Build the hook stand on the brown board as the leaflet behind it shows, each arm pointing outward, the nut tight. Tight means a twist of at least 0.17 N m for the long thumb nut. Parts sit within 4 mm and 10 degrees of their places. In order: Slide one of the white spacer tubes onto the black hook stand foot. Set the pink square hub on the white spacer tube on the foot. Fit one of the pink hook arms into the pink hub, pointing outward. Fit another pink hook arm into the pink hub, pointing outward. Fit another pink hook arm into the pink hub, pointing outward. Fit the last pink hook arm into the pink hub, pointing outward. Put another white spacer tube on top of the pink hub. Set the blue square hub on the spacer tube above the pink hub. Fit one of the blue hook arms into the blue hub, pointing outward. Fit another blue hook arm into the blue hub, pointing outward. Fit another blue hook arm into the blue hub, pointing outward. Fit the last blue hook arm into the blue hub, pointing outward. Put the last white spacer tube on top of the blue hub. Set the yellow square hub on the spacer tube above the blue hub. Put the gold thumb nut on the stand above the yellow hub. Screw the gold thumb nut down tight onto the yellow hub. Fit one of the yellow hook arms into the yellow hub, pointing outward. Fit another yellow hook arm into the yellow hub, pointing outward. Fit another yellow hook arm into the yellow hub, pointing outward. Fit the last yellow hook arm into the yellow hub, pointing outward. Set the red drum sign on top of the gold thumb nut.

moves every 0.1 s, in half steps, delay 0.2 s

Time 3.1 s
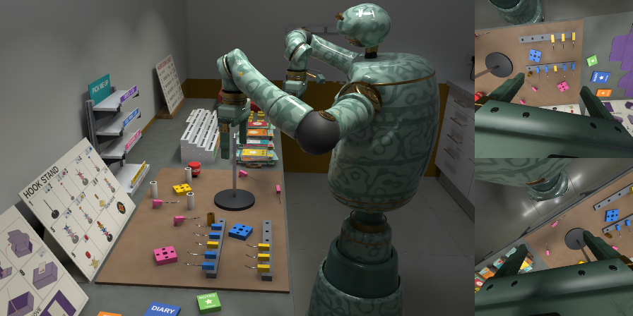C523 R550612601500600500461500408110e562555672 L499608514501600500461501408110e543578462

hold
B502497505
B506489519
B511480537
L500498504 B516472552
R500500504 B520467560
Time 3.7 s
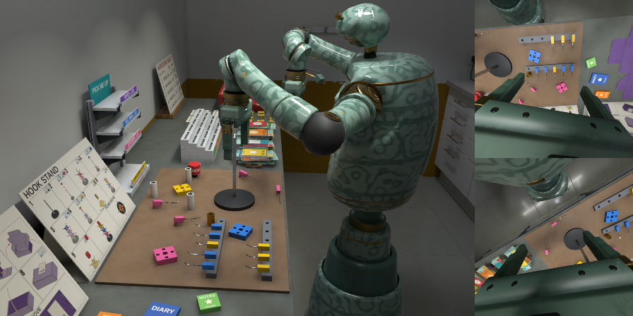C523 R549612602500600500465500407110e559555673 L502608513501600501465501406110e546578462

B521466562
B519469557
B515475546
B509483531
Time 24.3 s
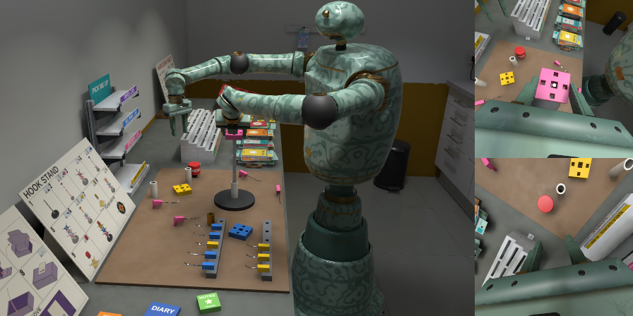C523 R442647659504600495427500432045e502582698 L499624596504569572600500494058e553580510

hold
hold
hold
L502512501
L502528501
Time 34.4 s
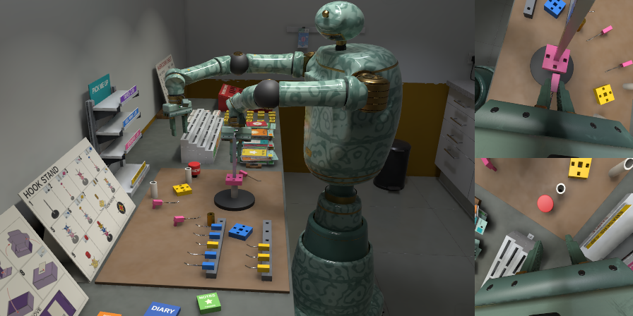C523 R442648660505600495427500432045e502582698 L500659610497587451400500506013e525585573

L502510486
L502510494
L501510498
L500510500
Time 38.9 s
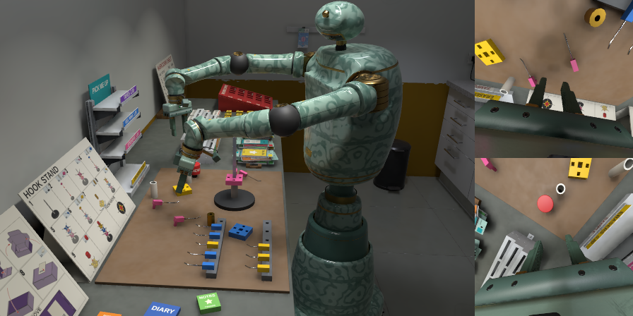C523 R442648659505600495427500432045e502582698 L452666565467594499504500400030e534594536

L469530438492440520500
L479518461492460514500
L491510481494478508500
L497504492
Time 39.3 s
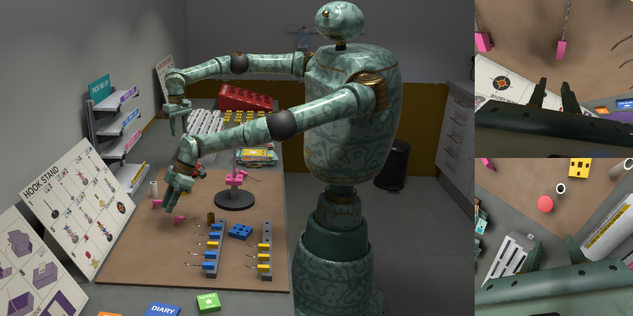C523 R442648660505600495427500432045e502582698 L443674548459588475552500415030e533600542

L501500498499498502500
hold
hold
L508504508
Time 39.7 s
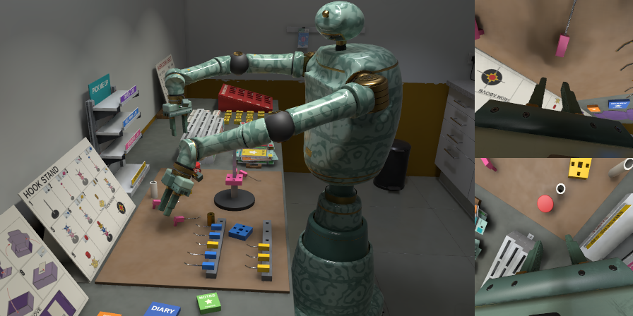C523 R442648659505600495427500432045e502582698 L443674546458586471558501419030e532602545

L517510516
L529518525503500499500e505496483
L535524530e508496482
L538528529502500501500
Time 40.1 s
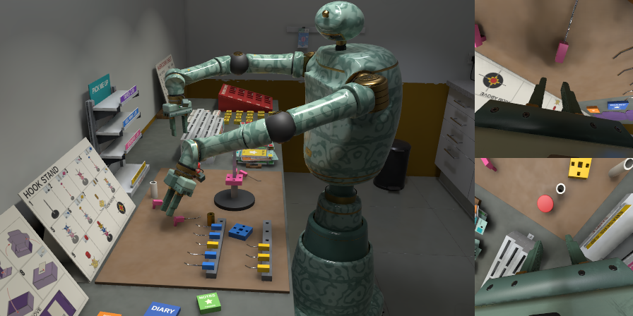C523 R442648660505600495427500432045e502582698 L445676549458586471558501419030e532602544

L535530525
L527530520
L518528514
L511522509
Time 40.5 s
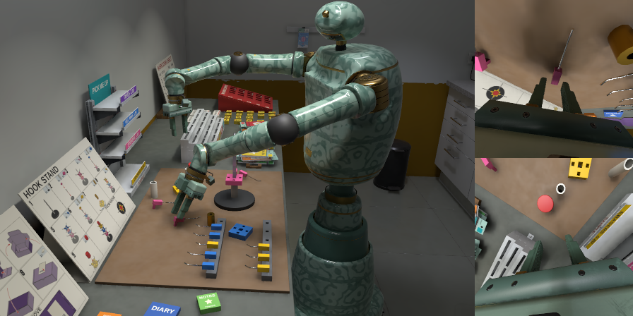C523 R442648660505600495427500432045e502582698 L452682555458586472558502419030e534602540

L505512504
L504504502
hold
hold
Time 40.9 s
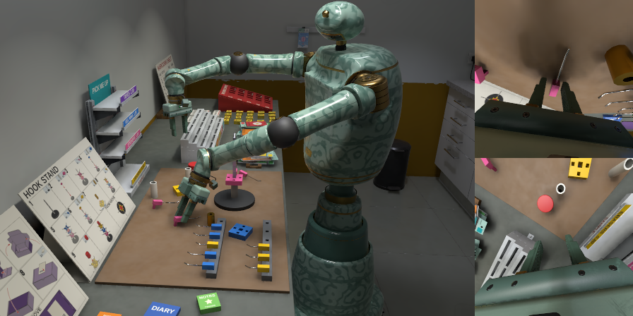C523 R442648660505600495427500432045e502582698 L454687556458586472558502419030e534605541

hold
L500500500500500500470
L501500498
hold
hold
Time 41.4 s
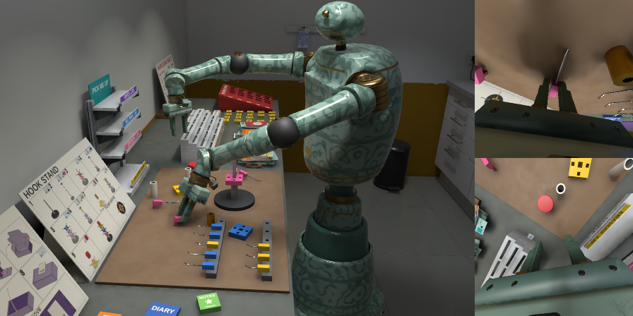C523 R442648660505600495427500432045e502582698 L455687556458586472558502419013e534605541

hold
L503498497
L503496499
L499490502
L500482504500504500500
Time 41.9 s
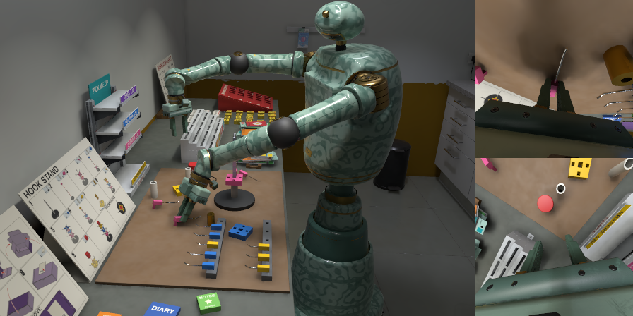C523 R442648660505600495427500432045e502582698 L455687556458586472558502419013e534605540

L505472504501508498500
L510466508501520498500
L515464517502536496500e512468460
L521468528503554493500e517468453
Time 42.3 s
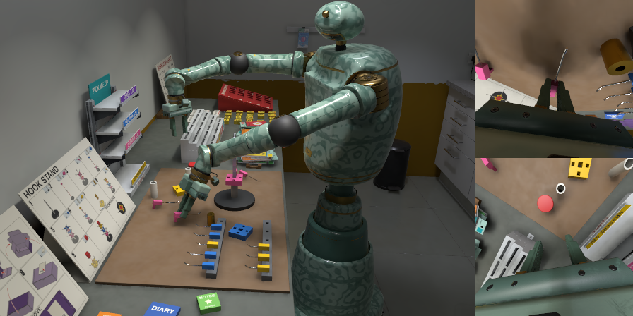C523 R442648660505600495427500432045e502582698 L455682557457587474554501416013e535603538

L528472537502572490500e522472451
L534472542503584488500
L538472544501588487500
L540472545498590488500
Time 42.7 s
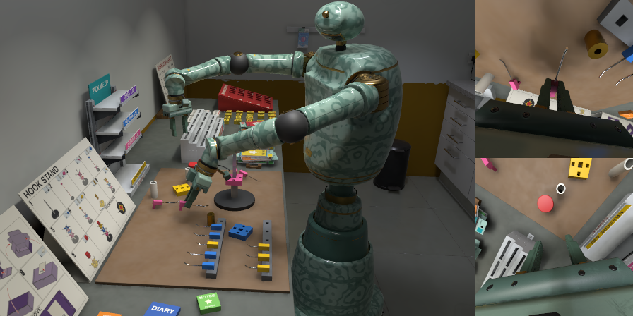C523 R442648660505600495427500432045e502582698 L460675563455589495511501401013e538596528

L543470544496590490500
L543468542496590490500
L544468540493590491500
L547468539490592492500
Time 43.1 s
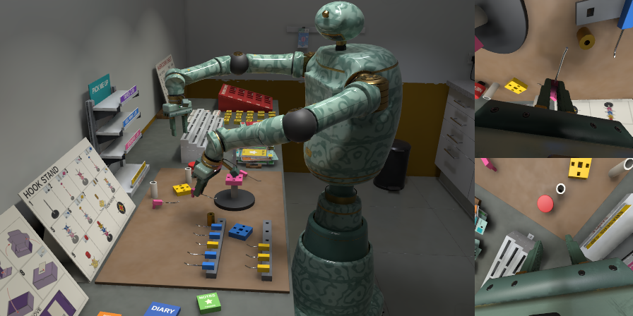C523 R442648660505600495427500432045e502582698 L469669572468592521447500415013e543593522

L545468538490592492500
L542470535490584494500
L536474528491572496500
L528480520493556497500e487488516
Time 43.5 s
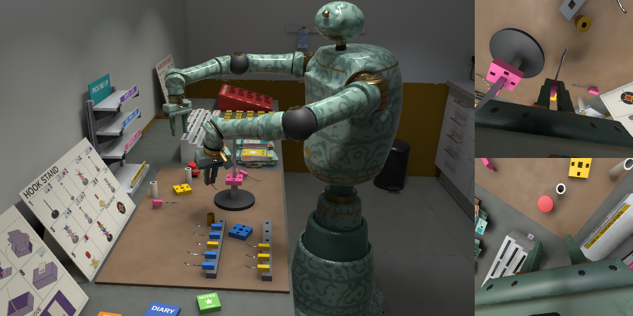C523 R442648660505600495427500432045e502582698 L479662580490595529405500467013e542592522

L520486515496538498500e491488511
L511492509498522499500
hold
L502498501500502500500
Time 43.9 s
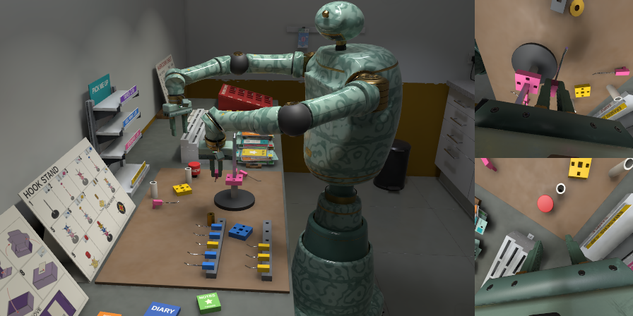C523 R442648660505600495427500432045e502582698 L484658584501596527400500504013e540590525

hold
hold
L510500502
L523500503
L539500505
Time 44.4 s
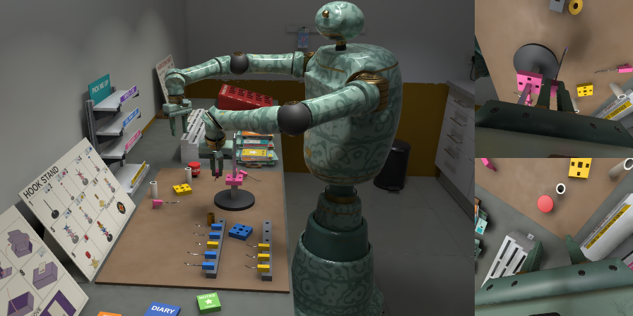C523 R442648660505600495427500432045e502582697 L484658585502596526400500507013e539590526

L550500505503500499500
L552500506
L545502506
L531506504
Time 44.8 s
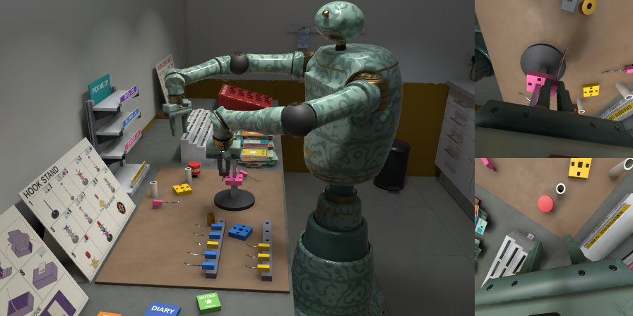C523 R442648660505600495427500432045e502582698 L492658586502596527400500507013e543589521

L514510502
L504512500
L500512500
L500510500
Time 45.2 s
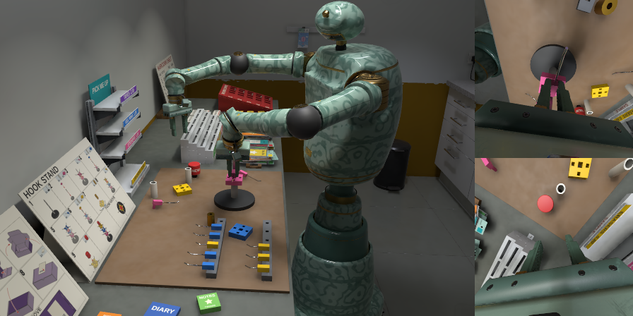C523 R442648660505600495427500432045e502582698 L498660586502596527400500507013e545590518

L502506501
hold
hold
hold
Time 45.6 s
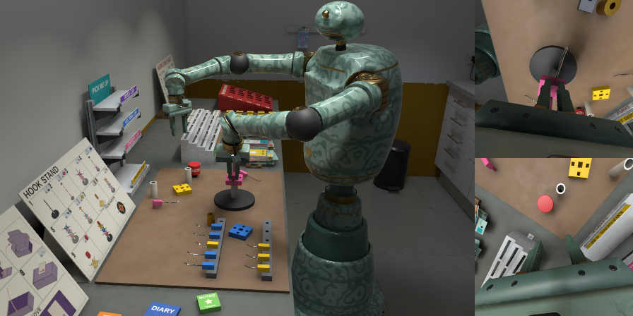C523 R442648660505600495427500432045e502582698 L498662586502596527400501507013e545591519

L500502500
L500504500
L502508501
L502510501
L502510501
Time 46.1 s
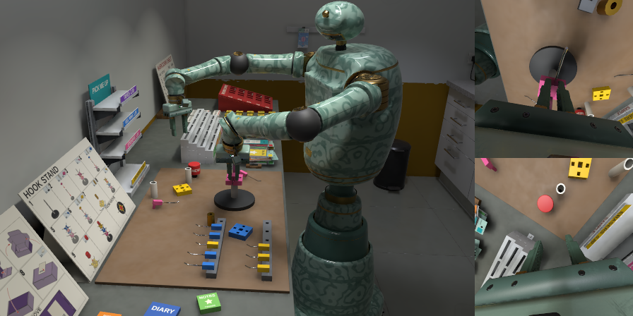C523 R442648660505600495427500432045e502582698 L498662586502596527400501507013e545592519

L500506500
hold
L502500501
hold
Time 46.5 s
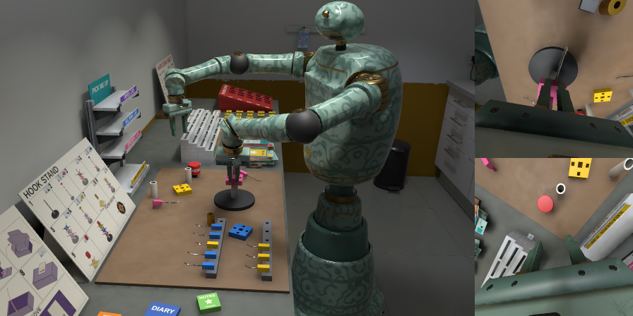C523 R442648660505600495427500432045e502582698 L498665586502596527400501507013e545593519

hold
L500498500500500500517
hold
hold
hold
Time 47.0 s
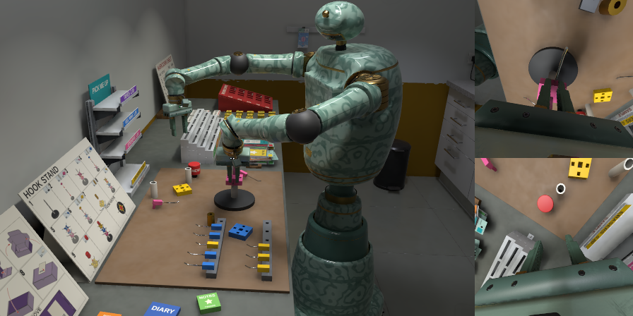C523 R442648660505600495427500432045e502582698 L498665586502596527400501507021e545593519

hold
L501492498
L502484494
L499472491
L493460486
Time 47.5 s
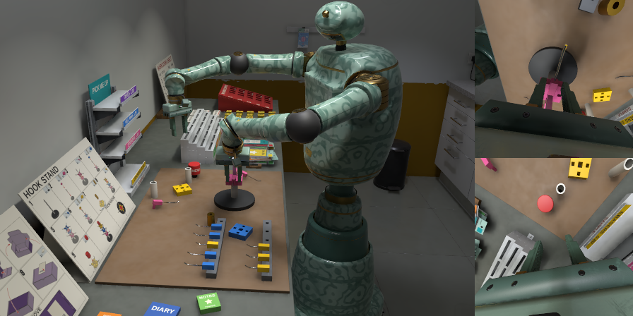C523 R442648660505600495427500432045e502582698 L498664586502596527400501507030e545593519

L473454476
L455454466
L441460460
L436464456
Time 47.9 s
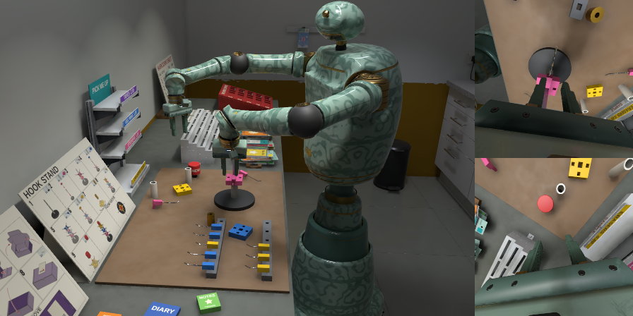C523 R442648660504600495427500432045e502582698 L494655582502596527400500507030e546588518

L449470466
L468478478
L486488488
hold
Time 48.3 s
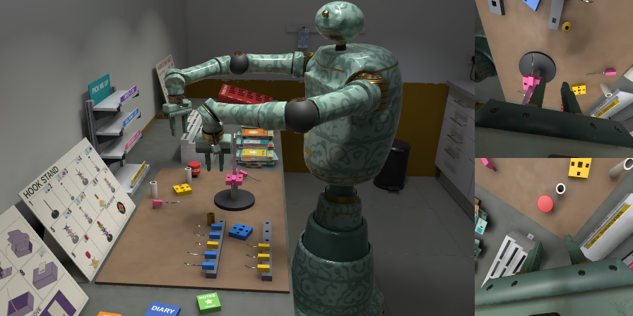C523 R442648660505600495427500432045e502582698 L482648574503596528400501507030e543586521

L500498500
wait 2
B500500507
B500500521
B500499536
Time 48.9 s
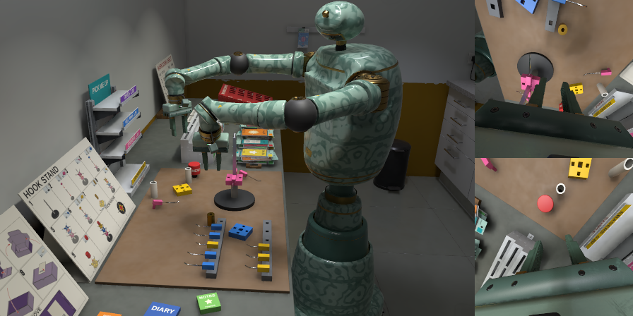C523 R442648660505600495427500432045e502582698 L481647573502596527400500507030e542585521

B500499548
B500499558
B500499566
B500499571
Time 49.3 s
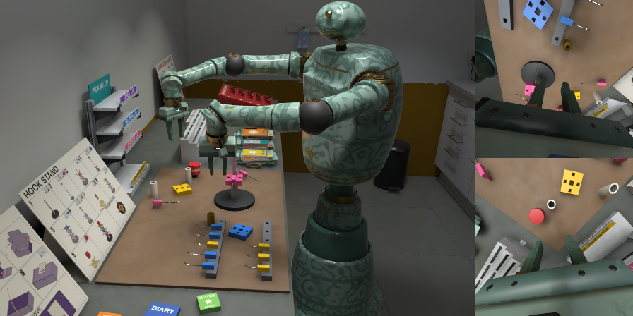C523 R440648644505600496434500425045e496582687 L487647561500596527400500497030e554585516

B500499572
B500499570
B500499565
B500500557
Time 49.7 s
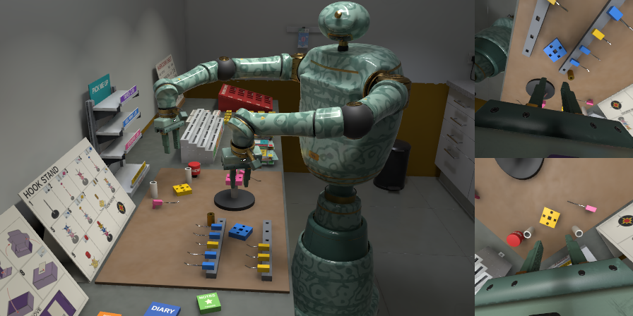C523 R442648609506600497451500413045e487582663 L505647538494596527403500476030e579585508

B500500547
B500499534
B500499520
hold
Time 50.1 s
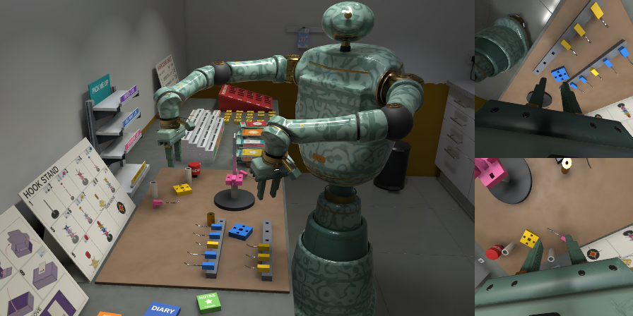C523 R448648581506600498467500405045e483582642 L523647522489596525409500459030e601585505

hold
hold
hold
R490510502502494505485
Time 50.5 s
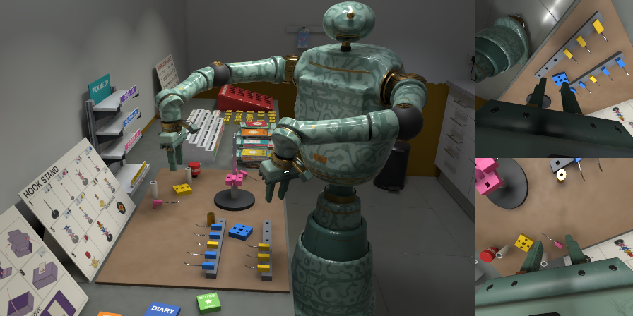C523 R450648575506600498471500404045e483582638 L527647520488596525410500456030e606585505

R476526505504484512500
R456544506503470525500
R438558505504456538500
R423566503500442548500
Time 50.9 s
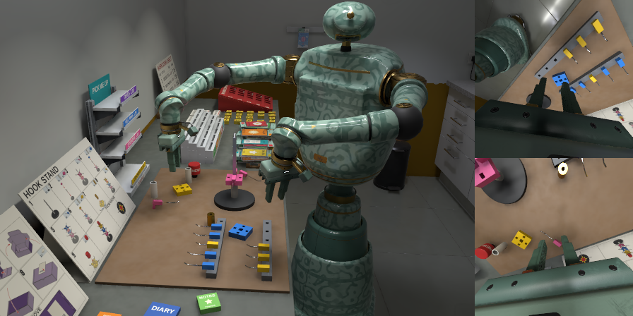C523 R447650576502600500476500403030e483584637 L527647520488596525410500456030e606585505

R414568499496432552500
R417560496491434548500
R430550493488444539500
R446536495489460528500
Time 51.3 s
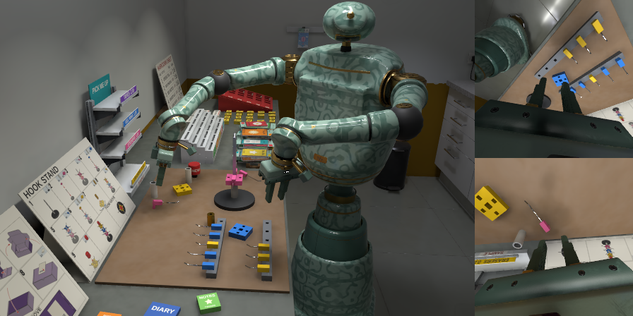C523 R431664577470595495517500402030e483591639 L527647520488596525410500456030e606585505

R464524498491474516500
R482512501494488508500
hold
R500498500
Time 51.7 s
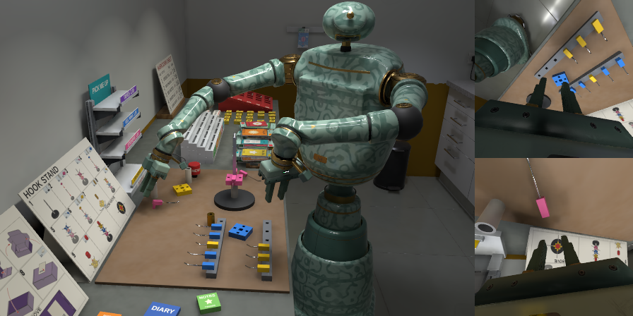C523 R419673575456587476548500412030e482599643 L527647520488596525410500456030e606585505

R500498500500500500500
hold
hold
R509502504
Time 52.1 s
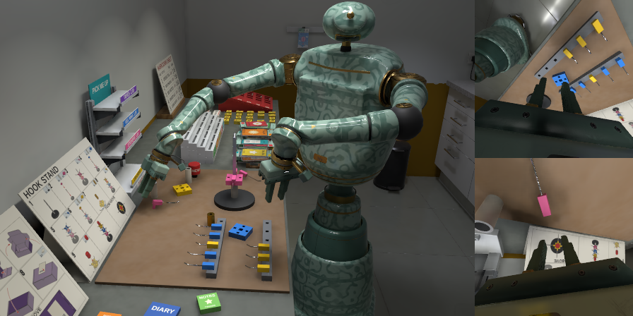C523 R418674575455586475549500413030e482600644 L527647520488596525410500456030e606585505

R520508510
R532516517
R538524522
R540528523
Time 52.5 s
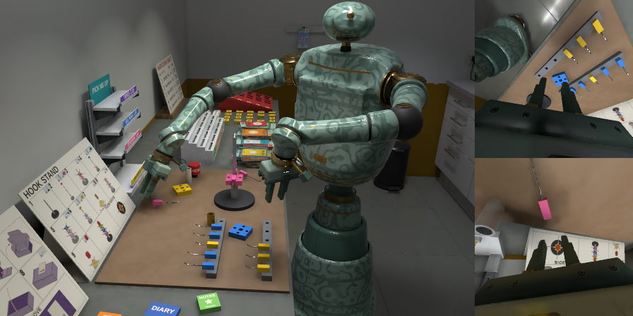C523 R420675576455586475549500413030e482599646 L527647520488596525410500456030e606585505

R537532520
R528530516
R519528512
R512520507
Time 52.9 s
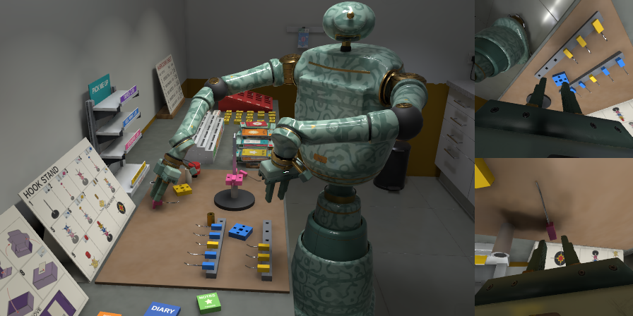C523 R429681581455586475549500413030e480600653 L527647520488596525410500456030e606585505

R507512503
R502504501
hold
hold
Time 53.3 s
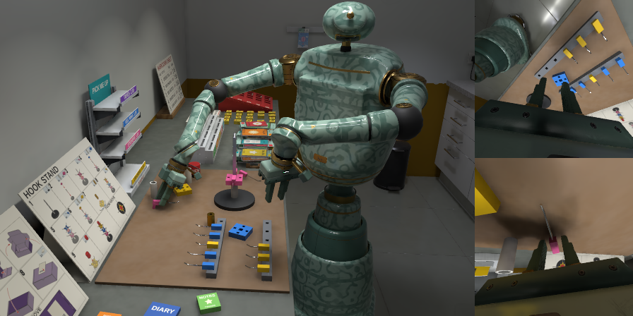C523 R431686583455586475549500413030e480602654 L527647520488596525410500456030e606585505

R502498501500500500470
hold
R500498500
hold
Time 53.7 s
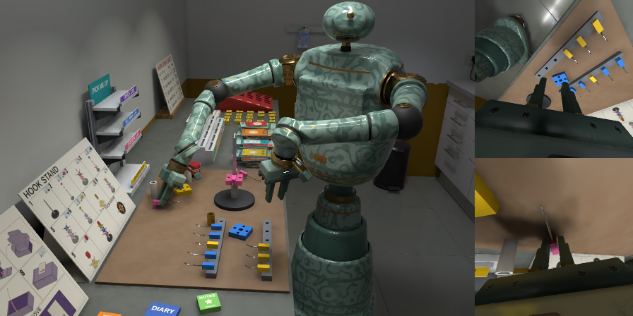C523 R431686583455586475549500413013e480602654 L527647520488596525410500456030e606585505

hold
R502492501
R501486503500502500500 L501500503500502500500
R501478503500506500500 L505506513498508499500
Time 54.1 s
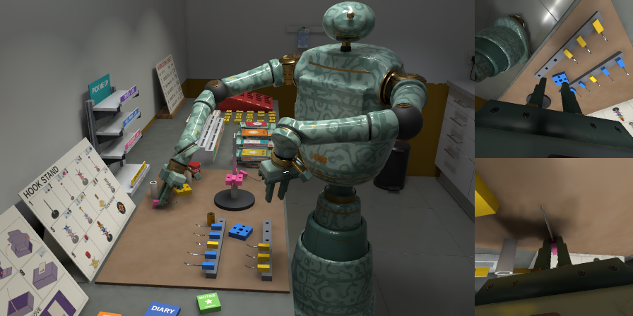C523 R432686582455586475549500413013e480602654 L527647520488596525410500456030e606585505

R506472502501514498500 L511514526494518498500
R516468504502530496500 L515526547487536495500
R521470507502548494500 L517538568481554494500
R531478509504568491500 L517544585476570496500
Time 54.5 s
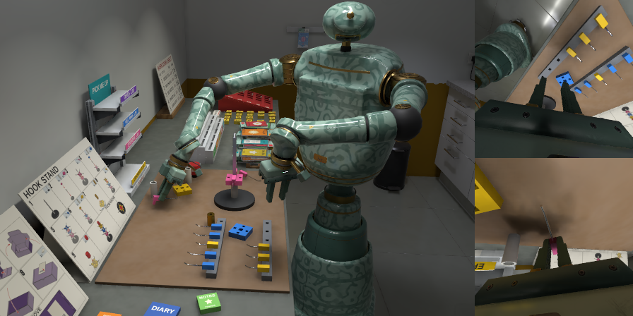C523 R432681583454586479541500409013e479599654 L528650524492597523406500466030e605586506

R539484510502582490500 L510544597470580499500
R547484506500588489500 L500538604468586504500
R550480504500590489500 L492534609468586510500
R555478499498592490500 L481530613470586516500
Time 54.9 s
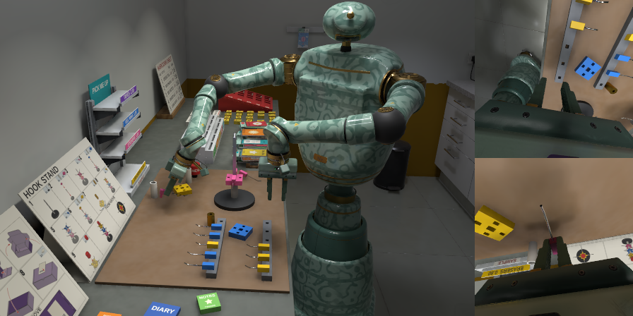C523 R440676585455589504490499401013e481596646 L531659543501600504402500520030e597589510

R556476495497592492500 L475526617472586521500
R557474493494592493500 L470522624474584526500
R558474491493592495500 L469520628479582530500
R557474489493590495500 L467518631484582533500
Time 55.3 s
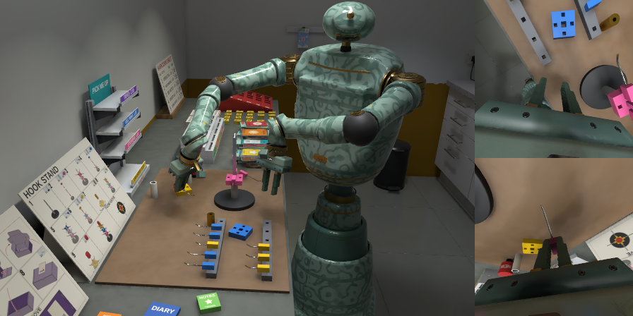C523 R451671584473592527428500430013e485595634 L527666568483598486435500576030e583594520

R555474486494590498500 L468518634490580535500
R555472486494592498500 L470518637496578535500
R554474490494592500500e493506512 L473518638501574535500
R551476491495590502500 L480520639506568533500
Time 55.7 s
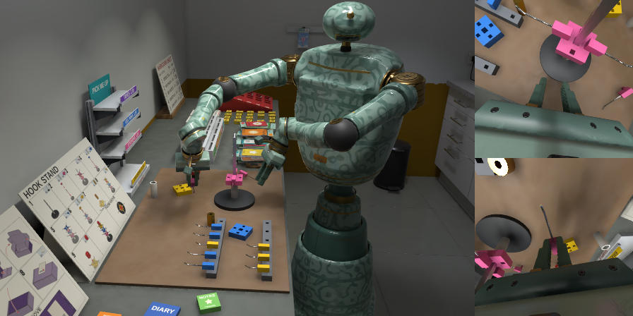C523 R463666581497594533400500493013e489594628 L520670597453588495491500600030e574604533

R548478494496590500500 L485522637507560529500
R545480495496592500500 L489520621508544523500
R542482498497592503500 L493518601509528515500
R540488503499592502500 L496514572506514507500
